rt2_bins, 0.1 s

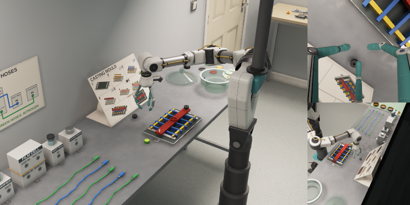R 615 -193 79, -1 0 -100, -12 99 0, 47, tips 0 -30 199, 26 15 199, -26 15 199. Base. Camera -394 1571 1298, 41 -76 -51, -88 -48 0

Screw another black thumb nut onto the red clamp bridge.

0 139 133 122 128 128 134 187 128 128 128 128 128 128 128 128 128 128 128 128
